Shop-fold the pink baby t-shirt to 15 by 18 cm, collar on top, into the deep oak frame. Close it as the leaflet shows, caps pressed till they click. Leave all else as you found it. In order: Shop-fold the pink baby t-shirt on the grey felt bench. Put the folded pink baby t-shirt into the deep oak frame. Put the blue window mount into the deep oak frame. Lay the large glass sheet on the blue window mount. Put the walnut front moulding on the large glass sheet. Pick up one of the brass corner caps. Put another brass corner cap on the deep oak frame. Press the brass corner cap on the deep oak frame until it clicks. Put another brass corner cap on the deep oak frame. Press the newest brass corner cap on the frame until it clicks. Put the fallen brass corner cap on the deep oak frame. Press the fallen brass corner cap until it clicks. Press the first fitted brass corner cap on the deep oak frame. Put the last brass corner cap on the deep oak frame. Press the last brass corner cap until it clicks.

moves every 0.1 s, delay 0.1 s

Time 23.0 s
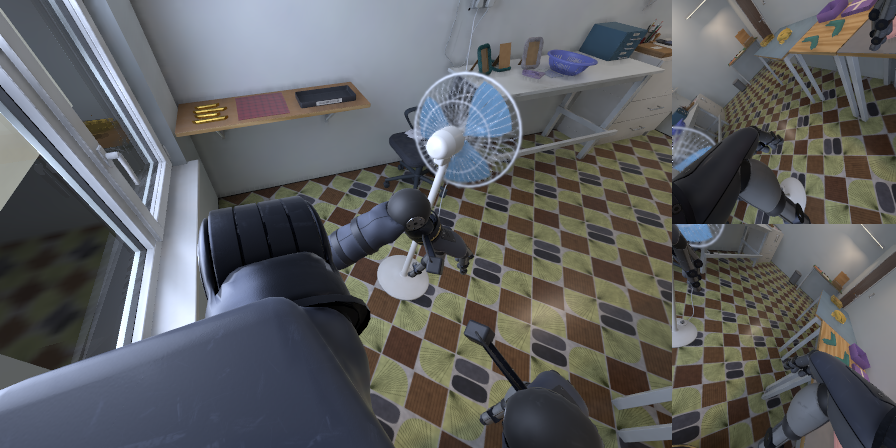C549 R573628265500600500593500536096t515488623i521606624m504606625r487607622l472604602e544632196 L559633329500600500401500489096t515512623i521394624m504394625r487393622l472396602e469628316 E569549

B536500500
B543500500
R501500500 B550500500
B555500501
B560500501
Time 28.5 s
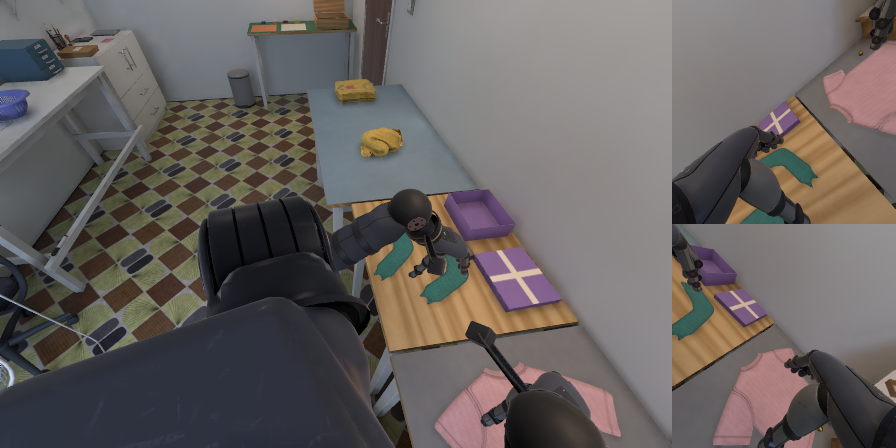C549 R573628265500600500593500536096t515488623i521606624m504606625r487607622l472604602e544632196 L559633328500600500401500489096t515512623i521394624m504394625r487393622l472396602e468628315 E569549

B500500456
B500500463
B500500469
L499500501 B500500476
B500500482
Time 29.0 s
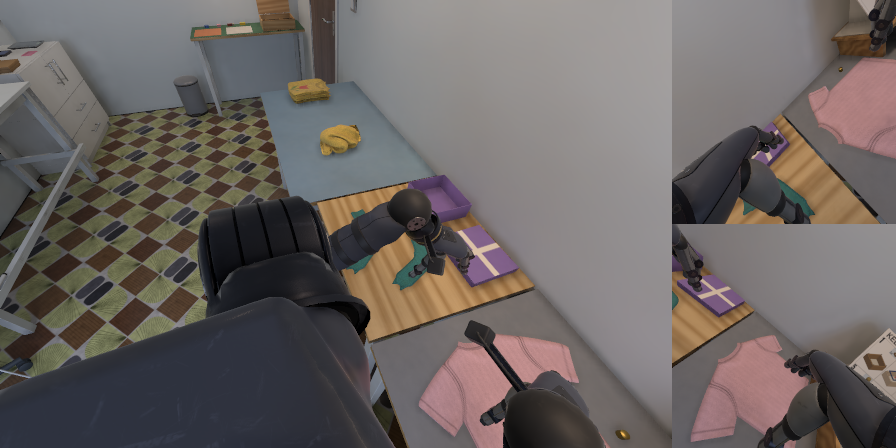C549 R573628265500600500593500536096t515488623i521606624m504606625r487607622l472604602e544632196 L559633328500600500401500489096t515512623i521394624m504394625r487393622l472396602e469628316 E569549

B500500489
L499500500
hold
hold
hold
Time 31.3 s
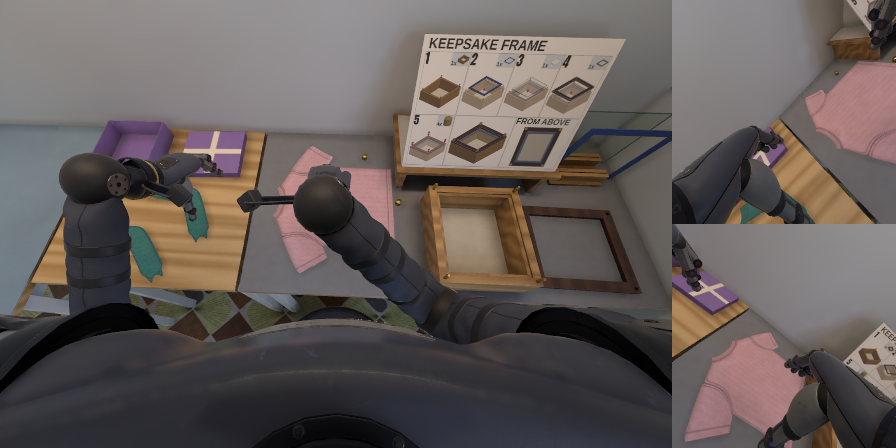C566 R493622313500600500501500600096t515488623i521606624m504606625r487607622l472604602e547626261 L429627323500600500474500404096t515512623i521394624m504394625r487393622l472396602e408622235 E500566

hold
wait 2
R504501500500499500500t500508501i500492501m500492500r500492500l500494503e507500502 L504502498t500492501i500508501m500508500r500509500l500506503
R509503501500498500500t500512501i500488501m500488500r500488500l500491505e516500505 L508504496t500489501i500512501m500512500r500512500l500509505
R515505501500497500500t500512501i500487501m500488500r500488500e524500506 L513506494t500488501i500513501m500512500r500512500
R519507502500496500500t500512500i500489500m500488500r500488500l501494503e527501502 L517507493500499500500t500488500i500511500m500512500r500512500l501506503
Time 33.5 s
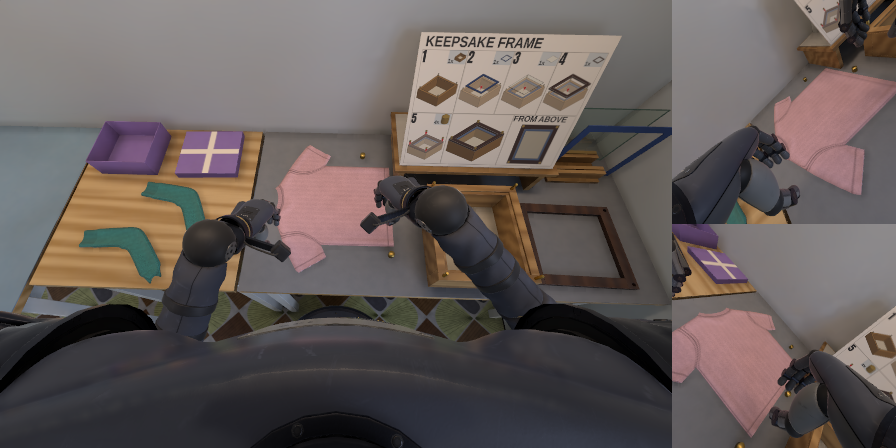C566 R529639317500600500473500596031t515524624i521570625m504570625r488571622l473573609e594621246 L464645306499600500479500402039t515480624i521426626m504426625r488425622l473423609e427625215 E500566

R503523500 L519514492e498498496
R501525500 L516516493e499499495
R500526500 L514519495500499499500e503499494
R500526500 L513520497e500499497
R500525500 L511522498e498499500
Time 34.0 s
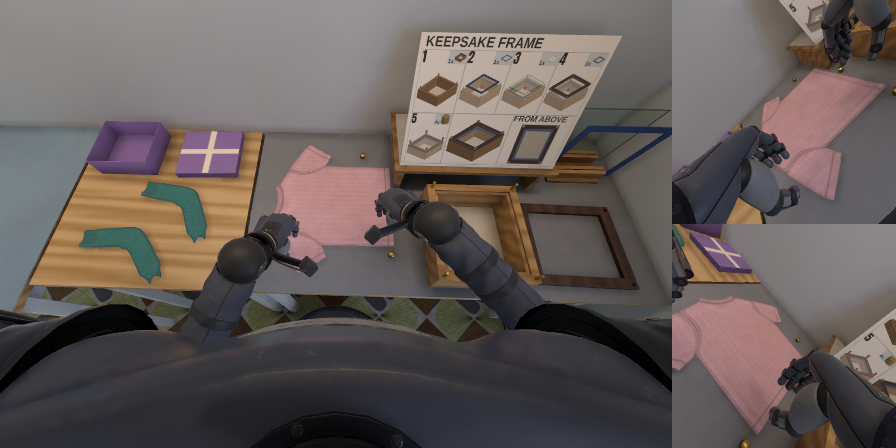C566 R531652317500600499472501596032t515524624i521570625m504571625r488571622l473573609e596620240 L473653302500600500480500402040t515480624i521426626m504426625r488425622l473423609e429624212 E500566

R500521500 L508520499e495500503
R500517500 L506516500e496500502
R499512500 L504511500e499500501
R499508499 L502507500
L501504500
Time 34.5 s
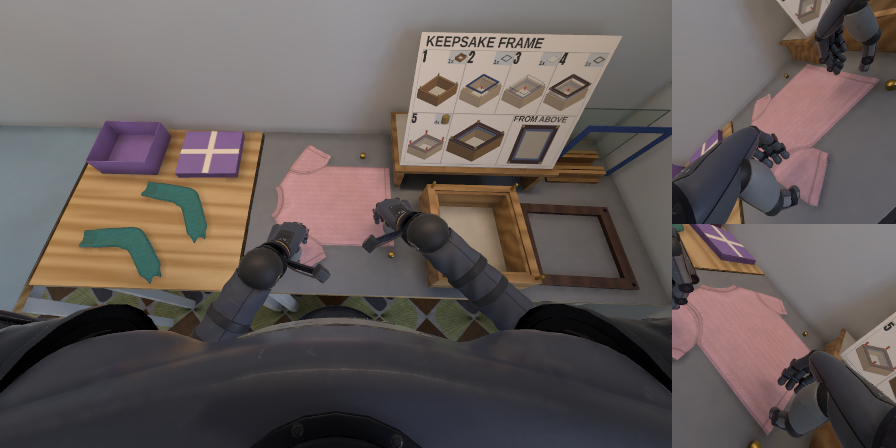C567 R531663317500600500472500596032t515524624i521570625m504571625r488571622l473573609e596621237 L478663302500600500480500402040t515480624i521426626m504426625r488425622l473423609e428624212 E500566

hold
hold
hold
R500503501 L500502500
R500507500 L500506499
R500510500 L500511499
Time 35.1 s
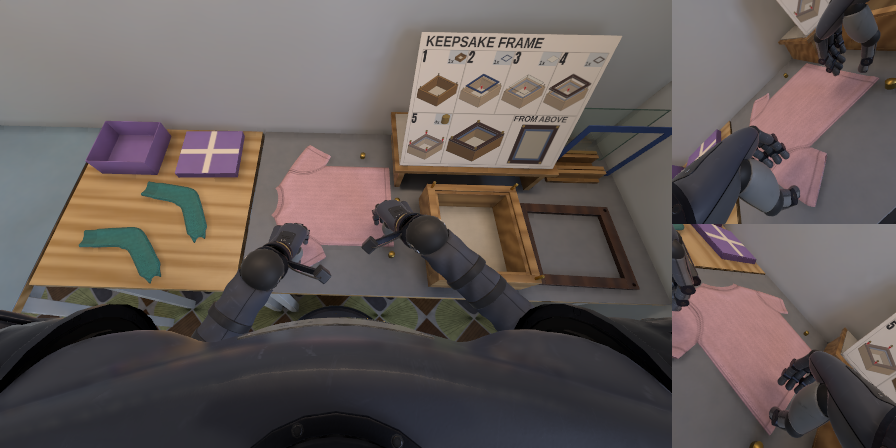C566 R531664317500600500472500596032t515524624i521570625m504571625r488571622l473573609e595621237 L478664302500600500480500402040t515480624i521426626m504426625r488425622l473423609e428624212 E500566

R500513500 L499514500
R500516500 L499515500
R500517500 L500516500
R500515500 L500515500
R500512499 L500512500
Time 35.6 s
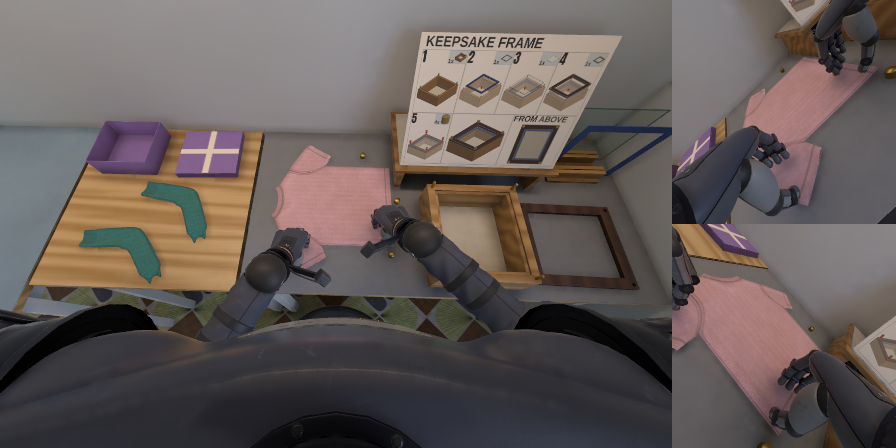C566 R531671317500600500472500596032t515524624i521570625m504571625r488571622l473573609e594621236 L478671302500600500480500402040t515480624i521426626m504426625r488425622l473423609e428624211 E500566

R500508499 L500508500
R500505500 L500505500
L500503500
hold
hold
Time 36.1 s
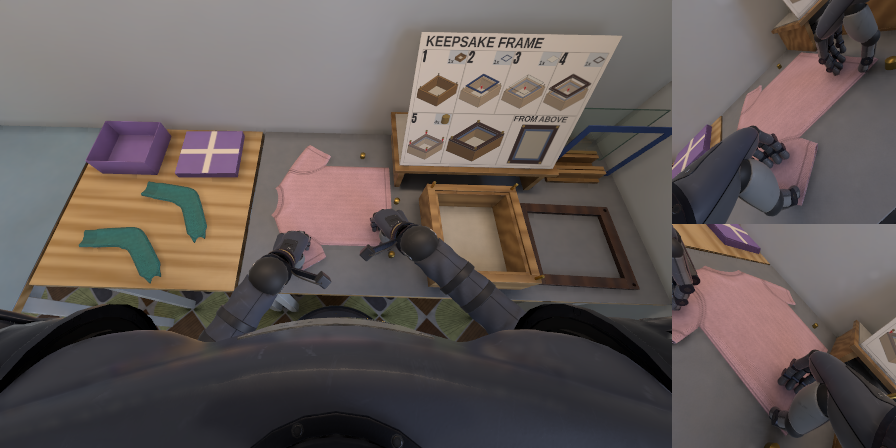C566 R531675317500600500472500596032t515524624i521570625m504571625r488571622l473573609e593622235 L478675302500600500480500402040t515480624i521426626m504426625r488425622l473423609e428624211 E500566

hold
R500502500 L500502500
R500505500 L500504500
L500503500
hold
Ri500501500
hold
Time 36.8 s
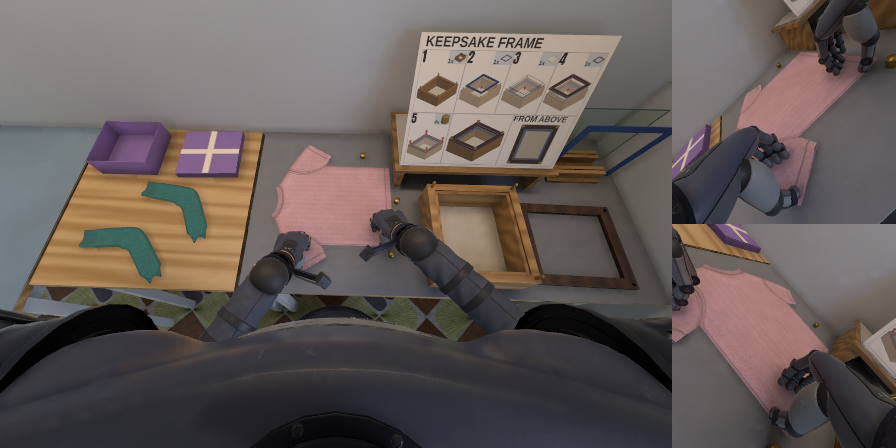C566 R531676317500600500472500596032t515524624i521570625m504571625r488571622l473573609e593622235 L478676302500600500480500402040t515480624i521426626m504426625r488425622l473423609e428624211 E500566

Lm500500501
R500503500 L500503500
R500504500 L500504500i500499500
Lt500500501
hold
Rm500500501
Ri500502500 Lm500499500
Lt500501500
R500503499i501502501 L500503500
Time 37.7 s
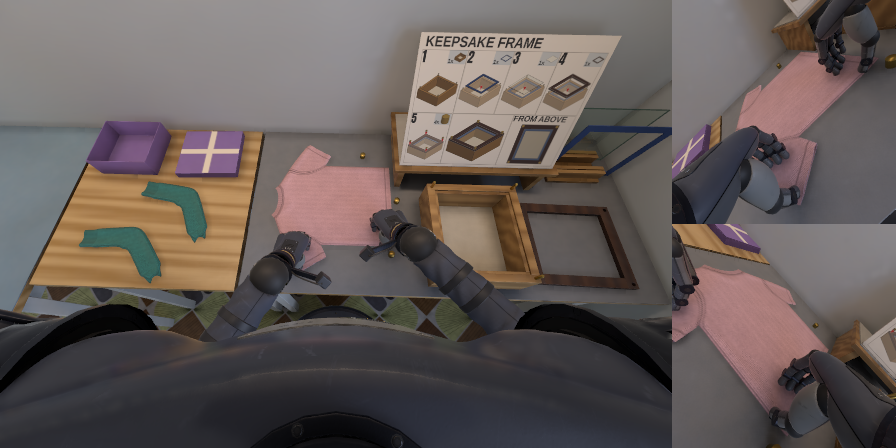C566 R531677318500600501472499596032t515523624i521570625m504570625r488571622l473573609e593622235 L478676302500600500480500402039t515480625i521426625m504426625r488425622l473423609e428624212 E500566

R500502499 L500502500
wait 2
Rt500504500i500496500m500496500r500495500l500496500 Lt500495500i500504500m500503501r500504500l500504500
Ri500494500m500495500l500495500 Lt500494500i500505500m500505500r500505500l500505500
Rt500504500i500494500m500494500r500495500l500495500 Li500505500r500505500l500505500
Rt500504500i500494500m500495500r500495500l500495500 Lt500494500i500505500m500506500r500505500l500505500
Rt500504500i500494500m500495500r500495500l500495500 Lt501493499i500505500m500505500r500505500l500505500
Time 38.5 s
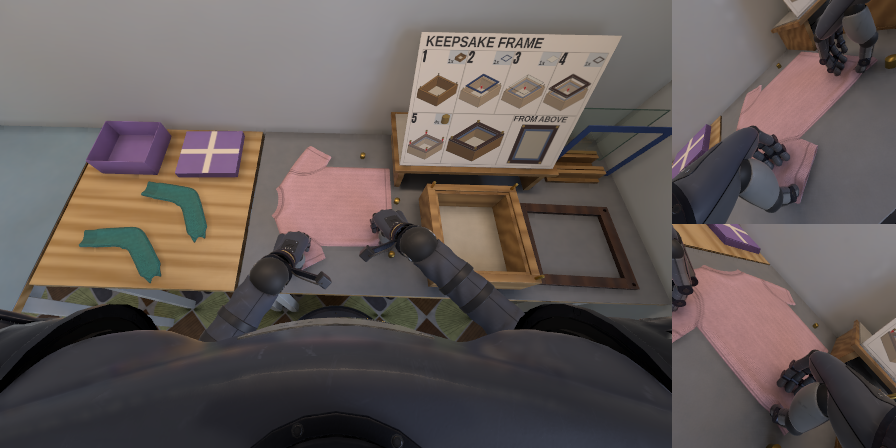C566 R531676317500600500472500596024t515527624i521566626m504566625r488566622l473568609e593622235 L478676302500600500480500402033t514478625i521430625m504430625r488429622l473427609e428624211 E500566

Rt500504500i500494500m500495500r500495500l500495500 Lt501493499i500505500m500505500r500505500l500505500
Rt500504500i500493500m500495500r500494500l500495500 Lt501492499i500506500m500505500r500505500l500505500
Rt500504500i500493500m500495500r500495500l500495500 Li500506500m500505500r500505500l500505500
Rt500504500i500493499m500495500r500494500l500495500 Li500506500m500505500r500505500l500505500
Rt500504500i500493499m500495500r500494500l500495500 Lt501494500i500506500m500505500r500505500l500505500
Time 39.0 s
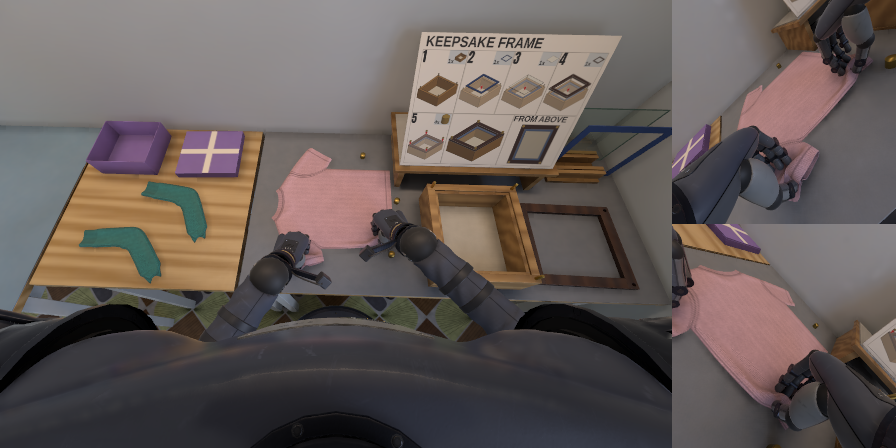C566 R531676317500600500472500596010t515533624i521557626m504558625r488558622l472560609e593622235 L478676302500600500480500402020t514472625i521437626m504437625r488437622l472435609e428624211 E500566

Rt500504500i500493499m500495500r500494500l500495500 Li500506500m500505500r500505500l500505500
Rt500505500m500495500r500494500l500495500 Lt501493500i500507500m500505500r500505500l500505500
Rt500506500i500495499m500495500r500494500l500495500 Lt501497499i500507499m500505500r500505500l500505500
Rt499507500m500494500l500495500 Lt501498499i500507499m500505500r500506500l500505500
Rt500508498i499495498m500498499 Li500507499m500505500r500506500l500505500
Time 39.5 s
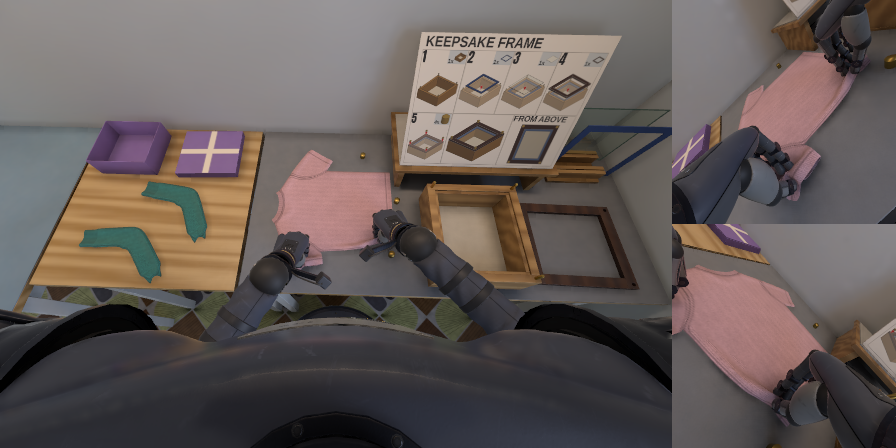C566 R531676317500600500472500596001t516535625i522551626m504552626r487549622l472553609e593622235 L478676302500600500480500402011t514471626i521446626m504444626r488445622l472443609e428624212 E500566

Rt501522492i498488495m500494497 Lm500505500r500506500l501505500
Rt503533486i497482492m501491495 Lm500505500r500505500l501505500
Rt504536483i497479491m501489495 Lt502491498i500502499m500501499
Lt503478494i499507497m500504498
Lt504468488i498512494m500506496
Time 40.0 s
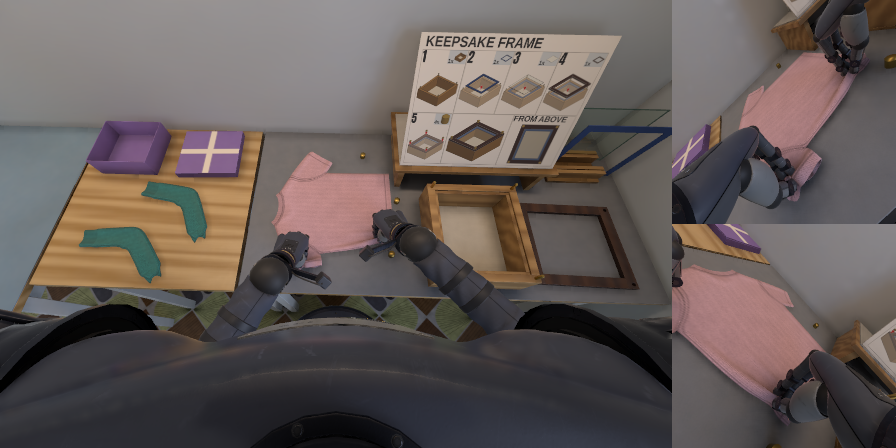C566 R531676317500600500472500596000t515536626i522550626m504551626r487547622l472549609e593622235 L478676302500600500480500402003t514471625i521455624m504451625r487453622l473450609e428624211 E500566

R501503500m501489494 Lt505465486i498513493m501507496
Li498515493m501506497
hold
Lt506468486m500507497
Lt506467485
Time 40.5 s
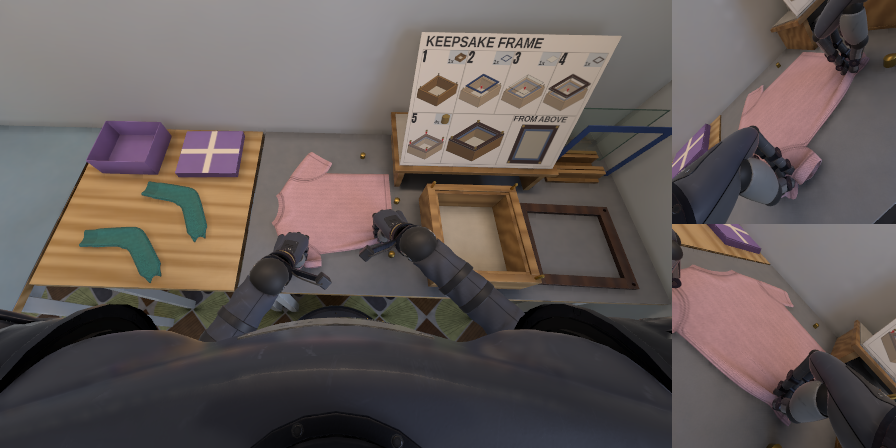C566 R531676317500600500472500596000t515536626i521550626m503551626r487547622l472549609e593622235 L478677302500600500480500402000t513466624i521454624m505453624r487453622l473451609e428624211 E500566

hold
hold
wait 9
R501501500 L500499502
R501499500 L500497502
R500496500 L499496501t506467486
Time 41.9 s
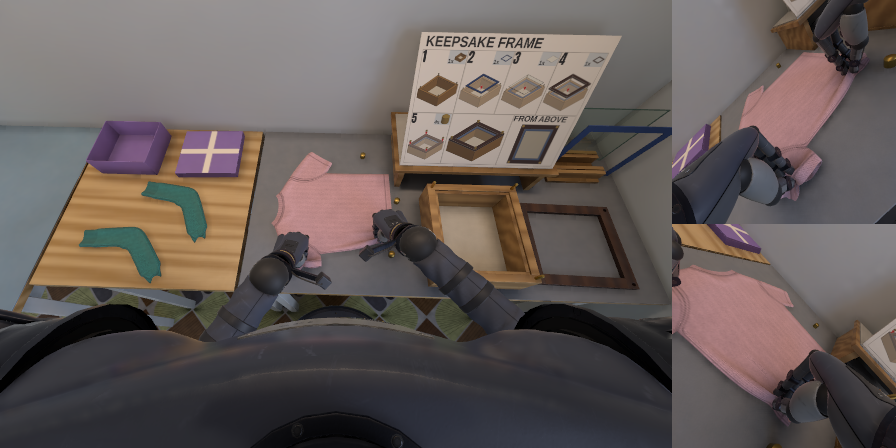C566 R531676317500600500472500596000t515536626i521550626m503551626r487547622l472549609e593622235 L478676302500600500480500402000t513466624i521454624m504454624r487453622l473451609e428624211 E500566

R499495499 L498494499
R495496496 L495495496
R492498494 L492498494
R491499494 L491499494m501507496
R490499494 L491500494
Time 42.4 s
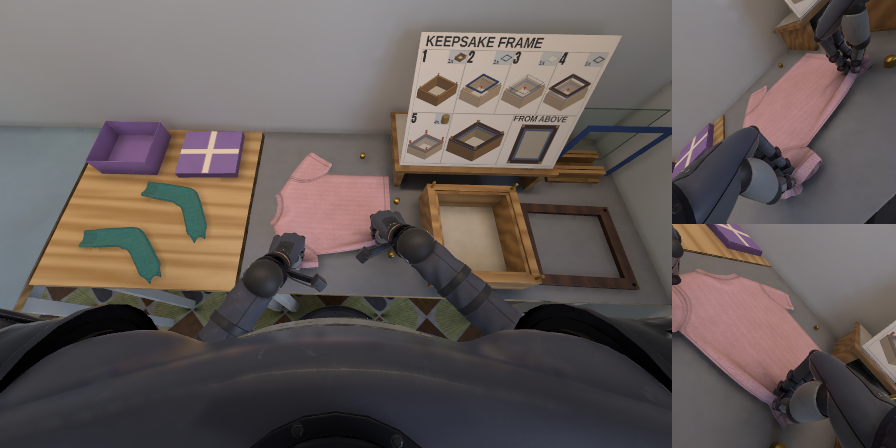C566 R529674315500600500472500596000t515536626i521550626m503551626r488547622l472549609e592622234 L475674300500600500480500402000t513465624i521453625m504453624r487453622l473451609e426623210 E500566

R490499493 L490500493
R491500493 L490500493
R491500493 L491500494
R491500494 L491500494t506468485
R492500495 L492500494
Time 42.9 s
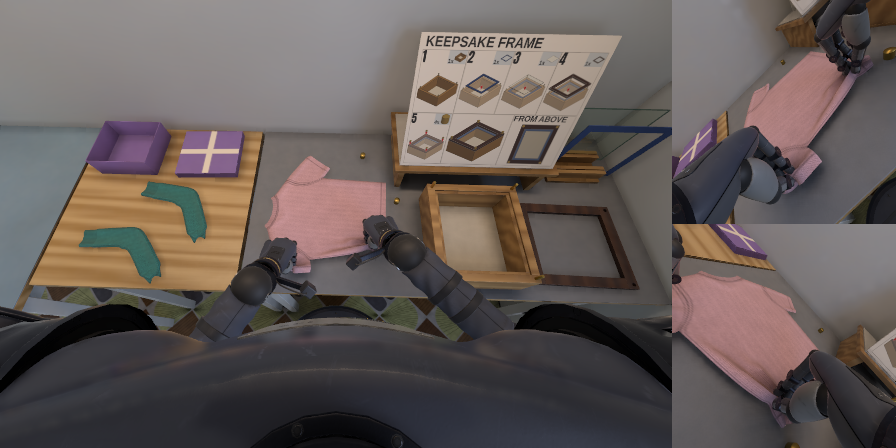C566 R524674312500600500472500596000t515536626i521550626m503551626r488547622l472549609e588624232 L470674297500600500480500402000t513465624i521453625m503454624r487453622l473451609e421620206 E500566

R494500496 L493500495
R495500497 L495500497
R497500498 L497500498
L498500499
hold
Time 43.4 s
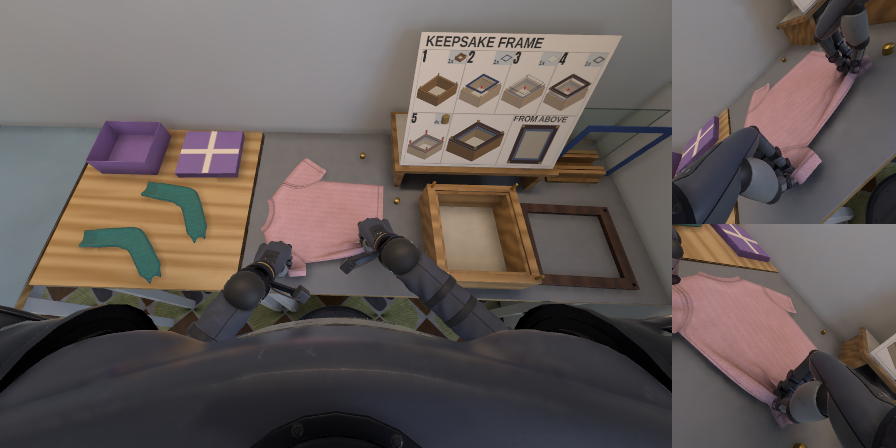C566 R521674310500600500472500596000t515536626i521550626m503551626r488547622l472549609e586625230 L468674295500600500480500402000t513464624i521453625m503454624r487453622l473451609e418618204 E500566

hold
R499499500499500500500 L500496501499500501500
R499498500497500500500 L500493502497500501500
R500497501496500501500 L500491504496500500500
R501497502495500501500 L499490505496500500500
R500497502494500500500 L499488507496500501500
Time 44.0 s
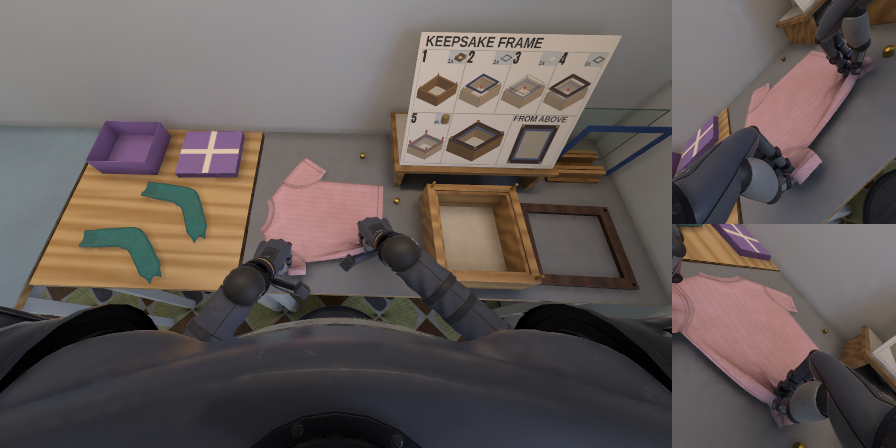C566 R521673310499600496472504596000t515536626i521550626m503551626r488547622l472549609e586625232 L468672295500600497480497402000t513464624i521453625m503454624r487453622l473451609e418619206 E500566

R500496502494500500500 L499487509496500501500m502508496
R500496503494500500500 L500485511496500501500
R500496503494500501500 L499484513495500501500
R499496503493500501500e501499514 L500484514495501501500
R500497503493500501500 L500482518495500501500
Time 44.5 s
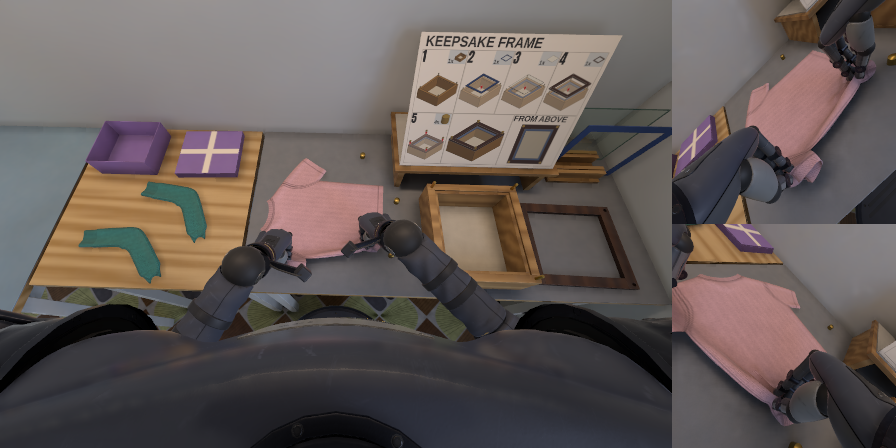C566 R521671311498599485472514595000t515536626i521550626m503551626r488547622l472549609e585625237 L468667299499599488480488403000t512462623i521451625m503456624r487453622l473451609e420623214 E500566

R501497504492500500500 L501484519495500500500
R501497504492500500500 L503489518494500500500t506477488
R500497505492500501500 L502492520494500501500t506477489
R500498504492500501500 L502494521494500501500
R500499504492500501500 L503496521493500500500t506479491i499510495m502503497r500496500l500496500
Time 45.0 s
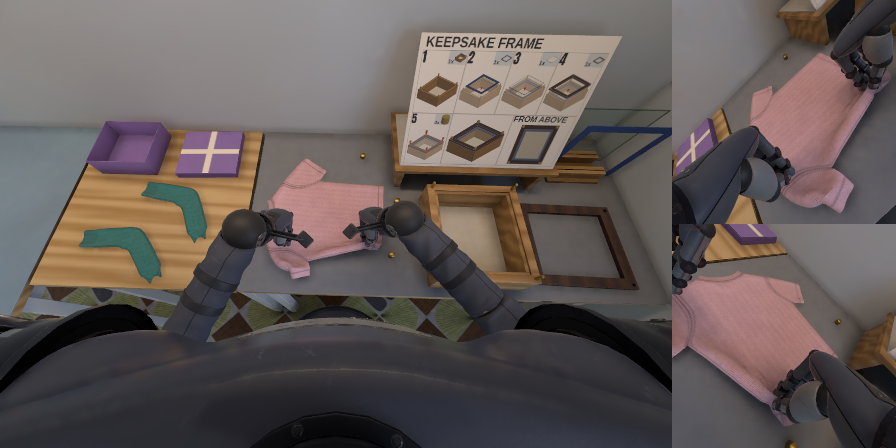C566 R521670312497596471472527592000t515536626i521550626m503551626r488547622l472549609e585625245 L469660308498598478480478404000t512456622i521454624m503454625r487453622l473451609e424627229 E500566

R500499505492500501500 L503497522493500500500t506481492i499509495
R501499505492500501500 L502499522494500501500t506482492m502503497
R501500505492500501500 L502502522494500501500t504489495i500507497m501503498e505499532
R500501504492500501500 L503504521494500501500t503498498i501503499m500501499e499496533
R500501504493500500500 L502505520495500501500t502505501i501499501m499499501e495494531
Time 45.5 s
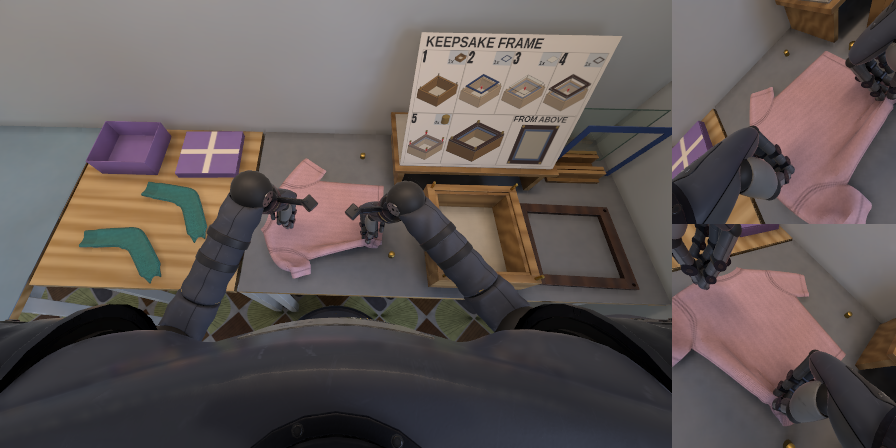C566 R521669314495590457471540587000t515536626i521550625m503551626r488547622l472549609e582625252 L470659319497594466481466408000t513455622i521452625m504451625r487450622l473447609e429628247 E500566

R500500503496500500500 L501503512497500500500t501505501e496496519
R500500501
Lt501502500
L500499499500500500500t501496499i500503499m501502499
Lt503484493i499509496m501505497
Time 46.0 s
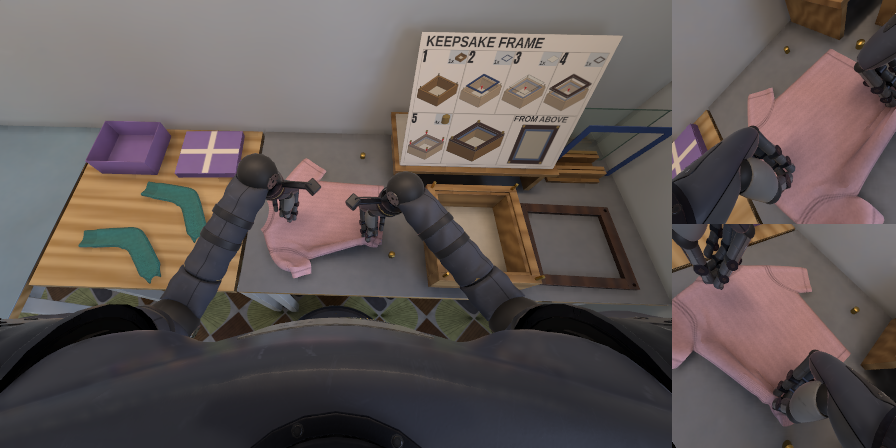C566 R521669315495587451471545584000t515536626i521550625m503551626r488547622l472549609e581625255 L471660324496592461481461410000t513460623i522450626m503449626r487449622l473447609e428627255 E500566

Lt503480491i499509496m501506496r500499500
L500501496501500500500t502492496i499502499m500496500r499493501l498493501
L501501491503499500500t501515502i500483502m499485501r499480501l498483501
L502501485505499500500t500530503i501471502m499471503r500476501l498477500
L503501481506498500500t500530503i500475501m501480500r501484499l500483500
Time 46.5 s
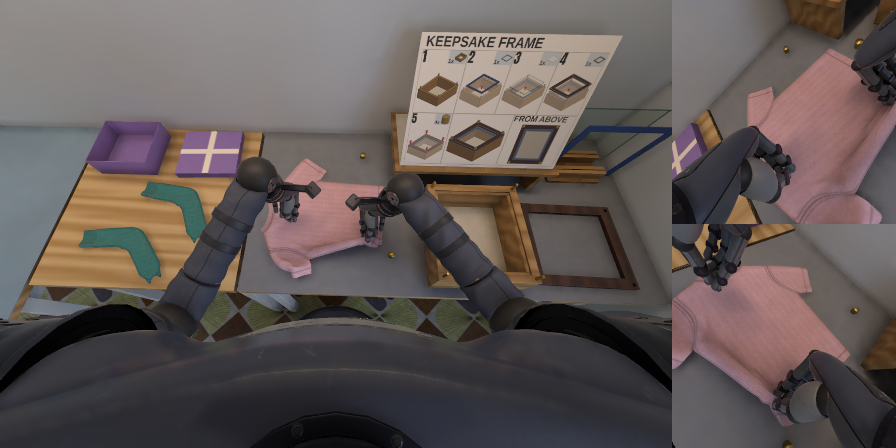C567 R521669315495587451471545584000t515536626i521550625m503551626r488547622l472549609e581625255 L471660323496593463481463409000t514457620i523448626m503446625r487442623l471440610e427627253 E500566

L504502478507498500500t500519501i499485499m501488499r501492498l501490499
L504502476508498499500i498493499m501495499r500494499l502494499
L504502475509498499500t500501501m500496500
L504502475508498500500t500500501i499498500r500497500
L504502475508498500500
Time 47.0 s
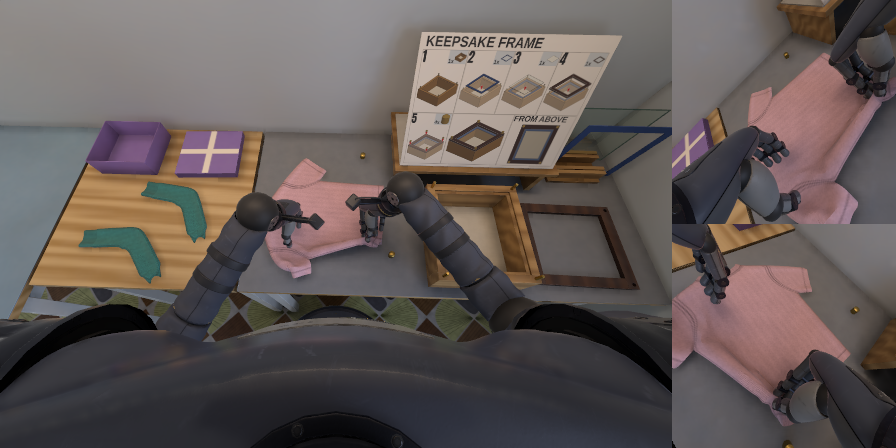C567 R521669315495587451471545584000t515536626i521550625m503551626r488547622l472549609e581625255 L473661312498597476484476404049t514486624i522421626m504423626r487422622l472420609e424628237 E500566

L504502475508498500500t501499500i499501499
L504503475508498500500
L504503476508498499500
L504503476508498499500
L503504477507498500500
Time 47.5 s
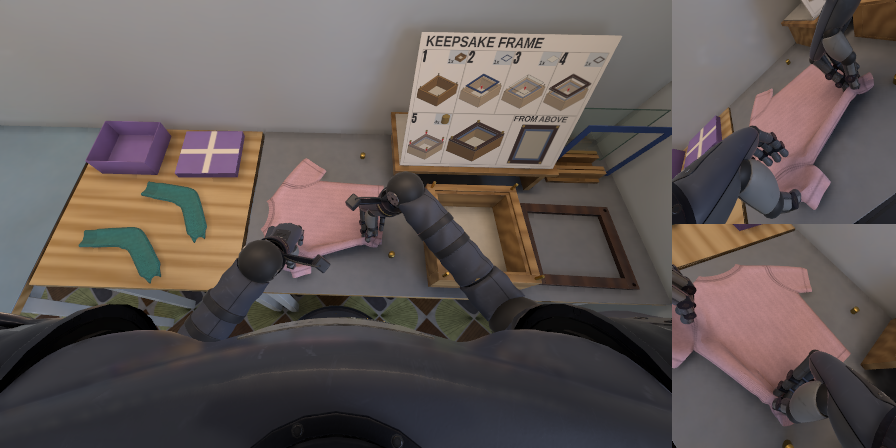C566 R521669315495587451471545584000t515536626i521550625m503551626r488547622l472549609e581625255 L475663299499600491488491401048t515485624i521422625m504422626r487421622l472420609e421624218 E500566

L503509483505499500500
L502515489504499500500
L501520495
L500522498
L499520500
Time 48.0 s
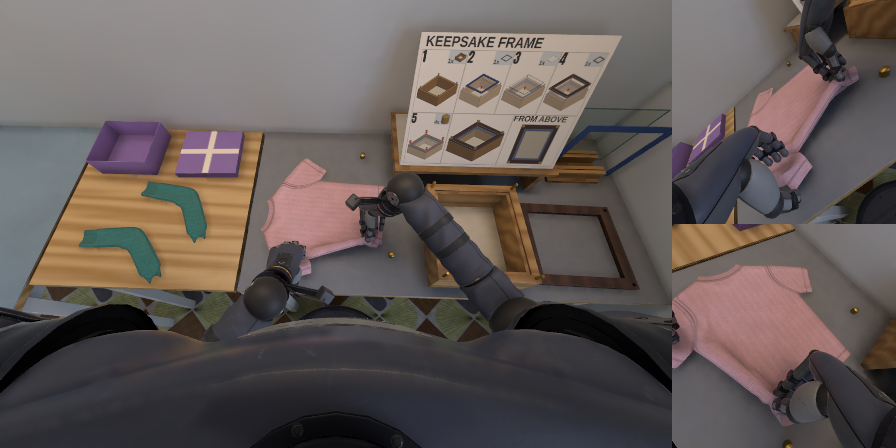C566 R521669315495587451471545584000t515536626i521550625m503551626r488547622l472549609e581625255 L477669291500600500490500400048t515485624i521422625m504422626r487421622l472420609e420620206 E500566

L500516500
L500510500
L500507500
hold
hold
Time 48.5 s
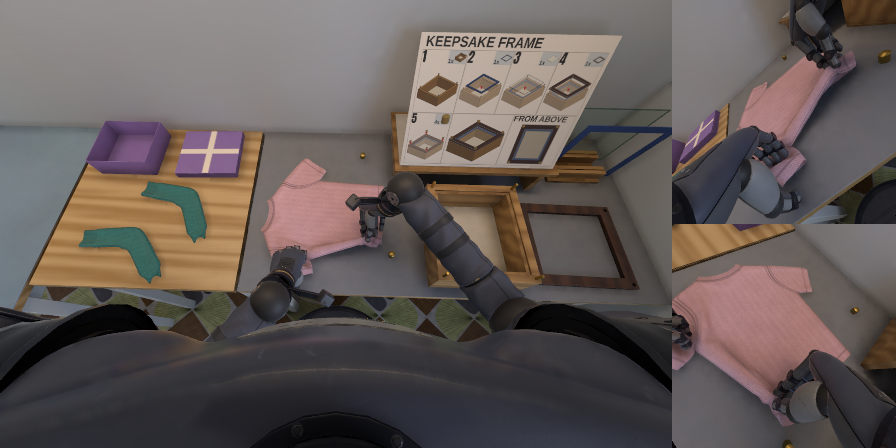C566 R521669315495587452471545584000t515536626i521550625m503551626r488547622l472549609e581625255 L477676291500600500490500400048t515485624i521422625m504422625r487421622l472420609e421620206 E500566

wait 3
L500501501t500495500i500505500m500505500r500505500l500505500
L500501502
L500501502m500505500r500505500l500505500
L500501502t500496500i500504500m500505500r500505500l500505500
L500501502i500504500m500505500r500505500l500505500
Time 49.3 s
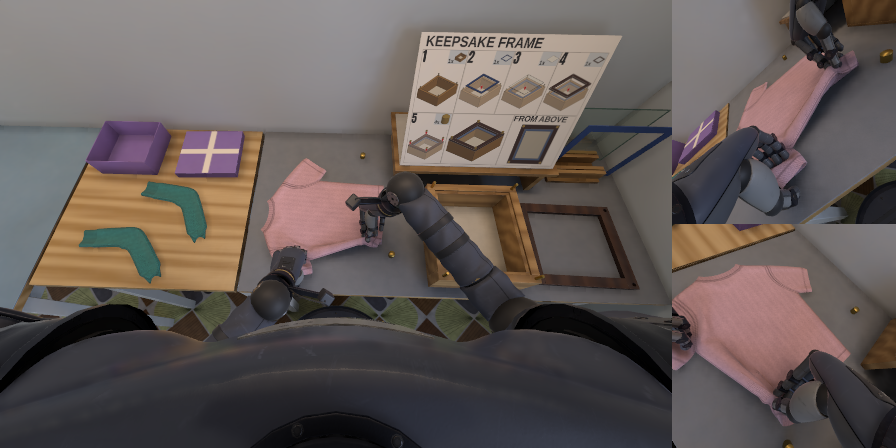C566 R521669315495587451471545584000t515536626i521550625m503551626r488547622l472549609e581625255 L477676292500600501490501400039t515481624i521426625m504427625r487426622l472424609e421621207 E500566

L500501502t500496500m500505500r500505500l500505500
L500501502t500496500i500504500m500505500r500505500l500505500
L500501503t500496500m500504500r500505500l500505500
L500500503t500496500i500504500m500504500r500505500l500505500
L500500502t500496500i500503500m500504500r500505500l500505500
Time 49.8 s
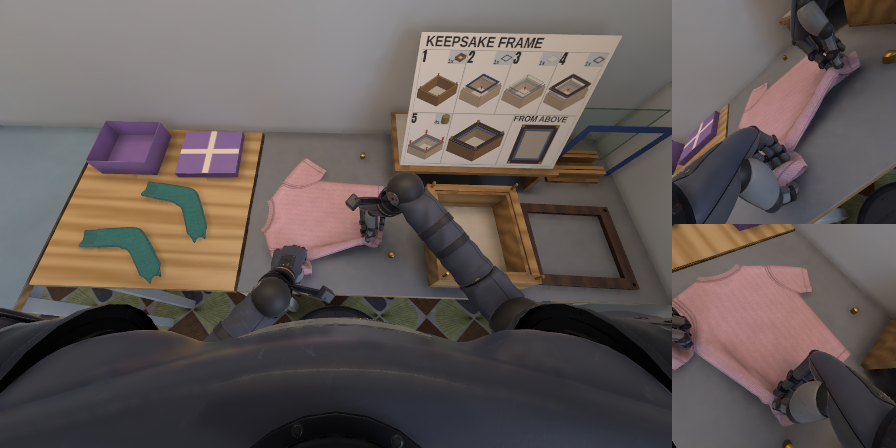C566 R521669315495587452471545584000t515536626i521550625m503551626r488547622l472549609e581625255 L477677294500600501490501400027t515475624i521432625m504434625r487434622l472432609e421621208 E500566

L500500502t500496500i500503500m500504500r500505500l500505500
L500501503t500496500i500503500m500504500r500505500l500505500
L500500503t500496500i500503500m500504500r500505500l500505500
L500500502t500496500i500503500m500504500r500505500l501505500
L501500503t500496500i500503500m500504500r500505500l501505500
